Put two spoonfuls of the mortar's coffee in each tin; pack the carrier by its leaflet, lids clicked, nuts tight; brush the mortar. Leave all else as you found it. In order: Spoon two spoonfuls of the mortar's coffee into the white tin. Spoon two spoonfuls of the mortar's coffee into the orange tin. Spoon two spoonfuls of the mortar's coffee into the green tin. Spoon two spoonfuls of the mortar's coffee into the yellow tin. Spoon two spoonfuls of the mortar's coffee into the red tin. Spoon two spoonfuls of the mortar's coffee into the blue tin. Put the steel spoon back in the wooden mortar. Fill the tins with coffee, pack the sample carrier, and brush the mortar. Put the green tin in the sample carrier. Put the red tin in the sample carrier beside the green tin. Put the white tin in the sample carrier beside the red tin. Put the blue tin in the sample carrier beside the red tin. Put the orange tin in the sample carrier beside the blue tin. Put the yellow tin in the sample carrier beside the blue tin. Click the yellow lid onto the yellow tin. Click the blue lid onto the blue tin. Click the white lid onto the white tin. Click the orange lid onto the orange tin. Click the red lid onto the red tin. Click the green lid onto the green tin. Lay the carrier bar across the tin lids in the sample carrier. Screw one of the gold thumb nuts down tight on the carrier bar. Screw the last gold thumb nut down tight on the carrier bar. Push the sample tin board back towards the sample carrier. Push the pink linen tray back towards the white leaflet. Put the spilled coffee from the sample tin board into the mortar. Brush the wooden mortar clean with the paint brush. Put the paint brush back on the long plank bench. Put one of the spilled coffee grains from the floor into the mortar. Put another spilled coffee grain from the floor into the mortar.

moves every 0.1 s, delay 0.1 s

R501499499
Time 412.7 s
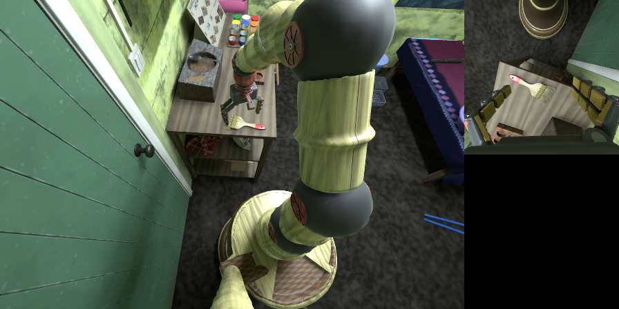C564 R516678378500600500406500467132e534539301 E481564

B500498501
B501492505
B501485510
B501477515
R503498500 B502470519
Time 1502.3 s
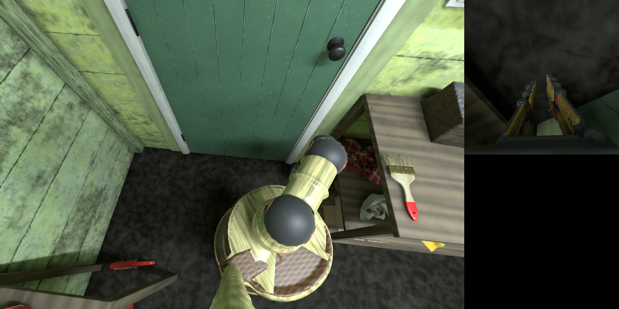C564 R615849364500600500417500556024e595679339 E475564

hold
hold
R501498500
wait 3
B503496500
B510486500
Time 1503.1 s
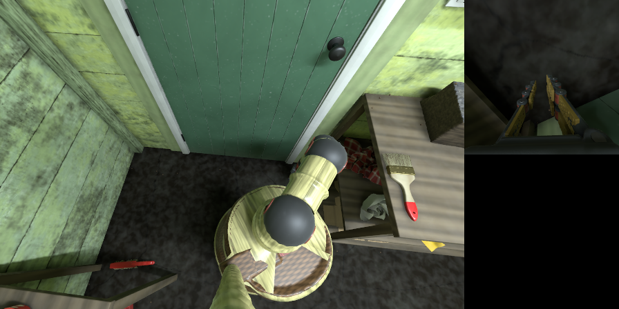C564 R615849364500600500417500556024e596679339 E475564

B518475500
B522469500
B520471500
B513481500
R499496499
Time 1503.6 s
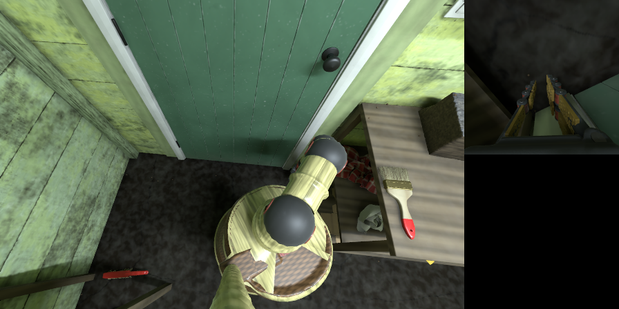C565 R614849363500600499417500556024e594680337 E475564

hold
hold
hold
hold
hold
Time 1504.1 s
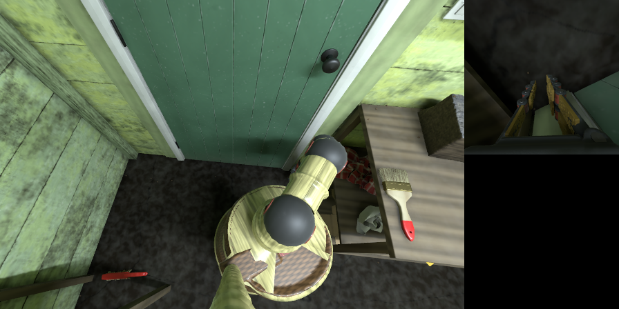C564 R615849364500600500417500556024e595679339 E475564

hold
R503503497
R506509495
R512518490
R518525487
R517528486
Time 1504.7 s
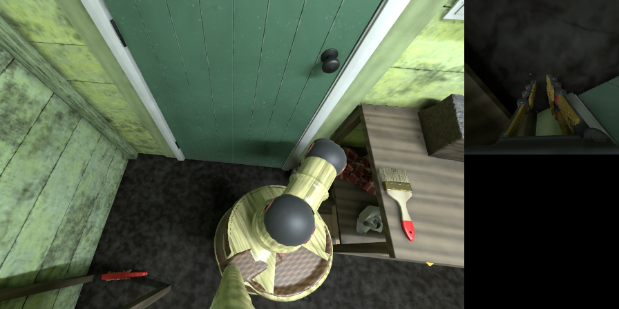C564 R618853362500600500417500556024e597685336 E475564

R514526489
R508520494
R503514498
R500508500
R500505500
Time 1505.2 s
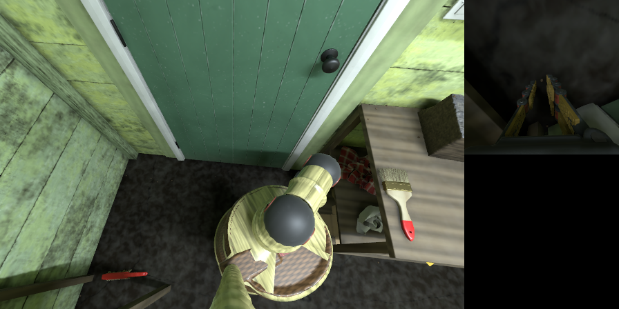C564 R624867357500600500417500556024e596702327 E475564

R500502500
hold
hold
R500501500500500500490
R500501500500500500490
R500501500500500499490
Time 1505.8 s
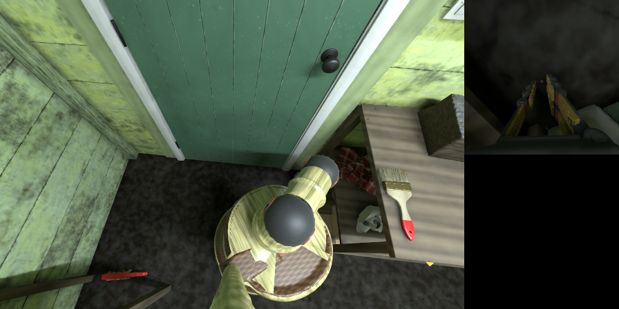C564 R624868357500600500417500556024e596702327 E475564

hold
hold
R501501499500500500487
hold
hold
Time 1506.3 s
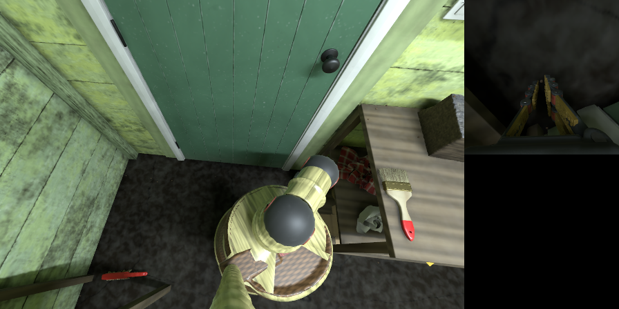C564 R624868357500600500417500556015e596703327 E475564

hold
hold
R499500500
hold
R499495500
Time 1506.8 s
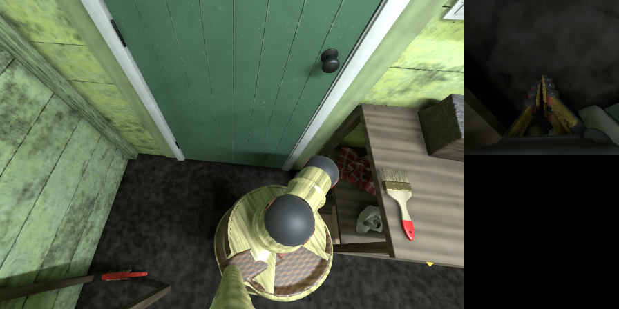C564 R624868357500600500417500556003e596703327 E475564

R499489500500501500500
R498478502
R493466504
R479468509500497500500
R459483516500492500500
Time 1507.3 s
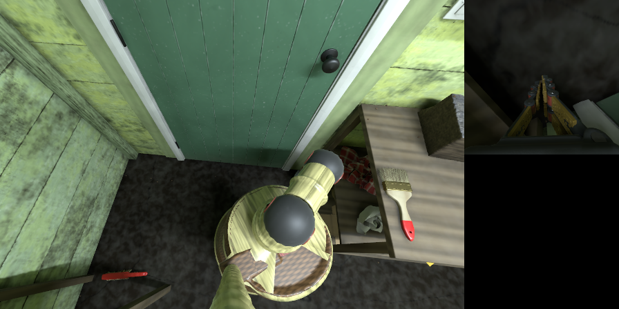C564 R622860358501600500418500557003e598692331 E475564

R444496518499489501500
R440499519500488501500
R439498517500488501500
R438498513500488501500
R438498512501487501500
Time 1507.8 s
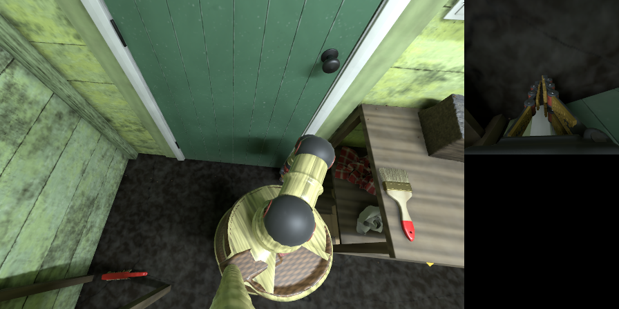C564 R592856368501600500408501538003e577685346 E475564

R438499510500486501500
R438499509500485501500
R437499508500485501500
R437499506500485501500
R437498506501485501500
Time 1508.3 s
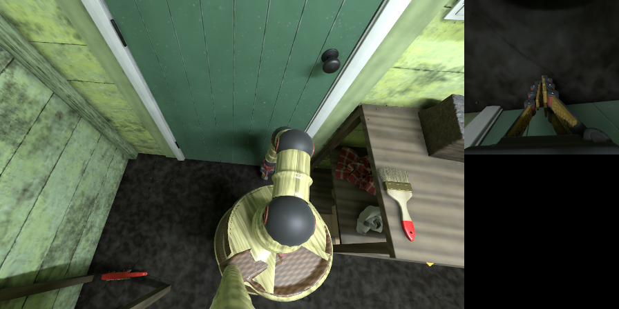C564 R559856373501600499401501512003e552684353 E475564

R437498505501485501500
R437499504500484501500
R437499503500484501500
R436498501500485501500
R436498499500486501500
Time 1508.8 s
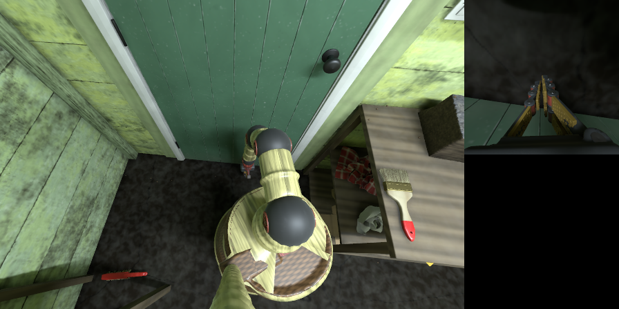C564 R525856376501600500401501483003e525684353 E475564

R437499497500486501500
R441499495500486501500
R446498495500488501500
R457498495500491501500
R472499495500494501500
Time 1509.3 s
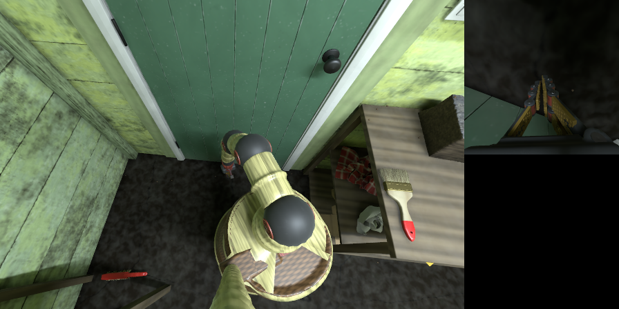C564 R494856374501600500408501460003e504686347 E475564

R485499497500496501500
R494498499
R499498500
hold
hold
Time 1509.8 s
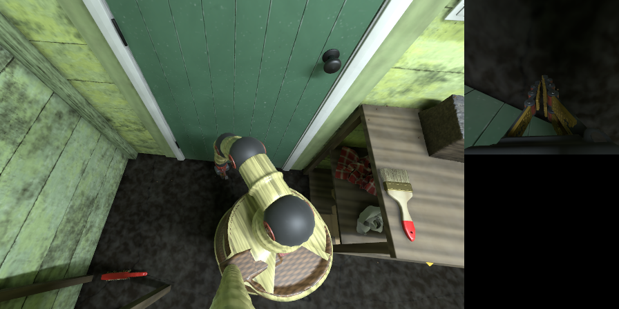C564 R489856373501600500410501456003e501686346 E475564

B502502500
B509509500
B518518500
B526526500
B528528500
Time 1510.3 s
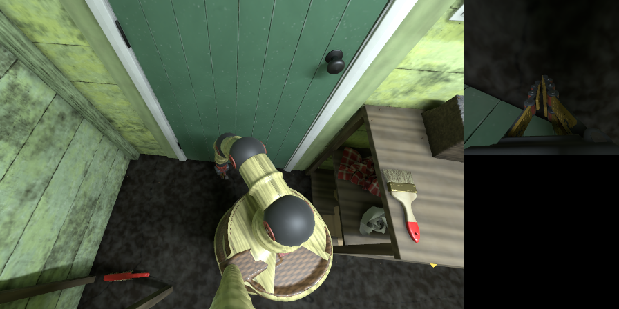C564 R488856374500600500410500456003e500687346 E475564

B524525500
B516516500
hold
hold
hold
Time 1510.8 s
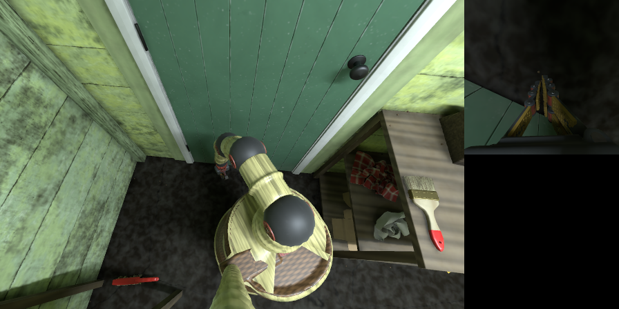C565 R490856373501600500410501456003e502686345 E475564

hold
hold
hold
hold
R500503500
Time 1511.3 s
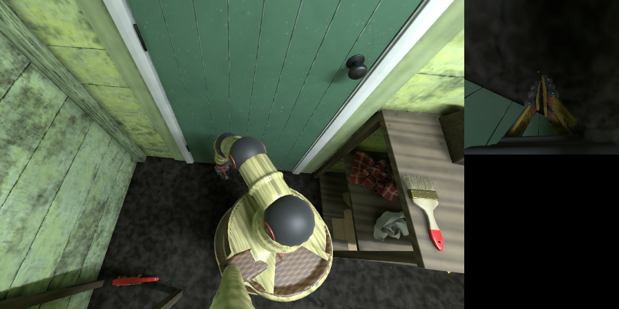C564 R489856373500600500410501456003e501686346 E475564

R500510501
R500517501
R499520501
R500518500
R500512500
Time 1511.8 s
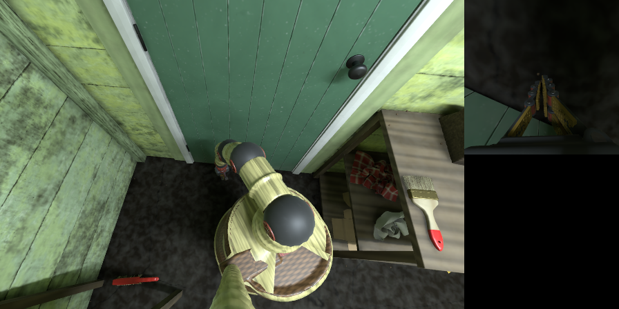C564 R489865374501600500410501456003e503697342 E475564

R500507501
R500504500
R500501500
hold
R500499500
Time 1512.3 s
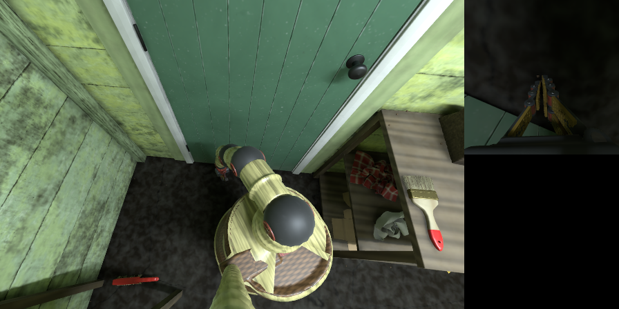C564 R489868374501600500410501456003e504701340 E475564

hold
R500498500500500500525
hold
hold
hold
hold
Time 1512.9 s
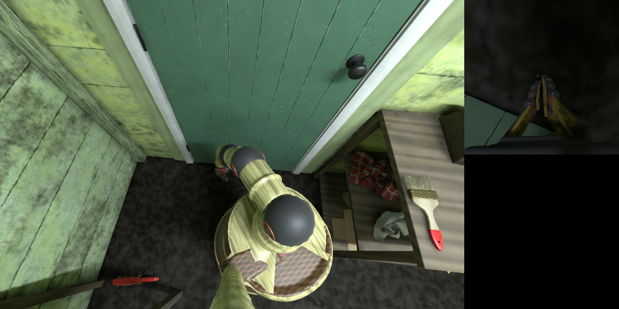C564 R489868374501600500410501456007e504701340 E475564

hold
hold
hold
hold
R500498499
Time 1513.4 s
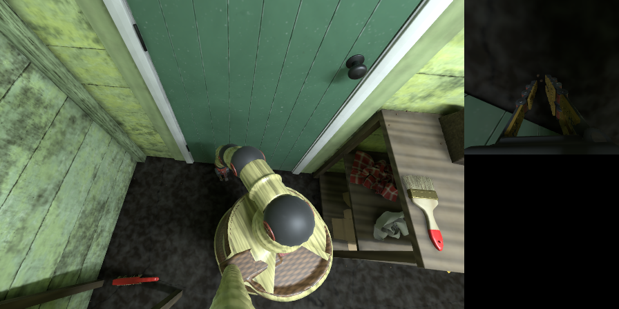C564 R489868374501600500410501456027e504700340 E475564

R501495498
R505495494
R509497491
R507502493
R503504497
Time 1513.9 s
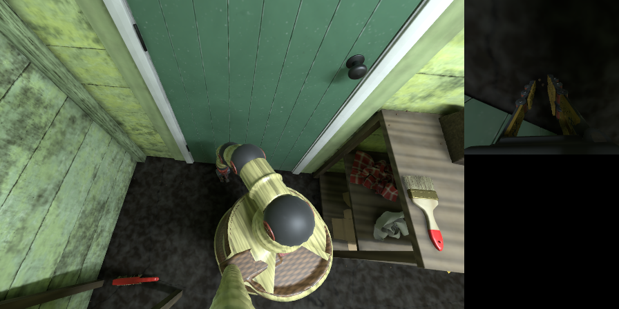C564 R491867371501600500410501456028e504698341 E475564

R500502500
hold
hold
R500502500500500500490
R500502500500500500490
R500502500501500500490
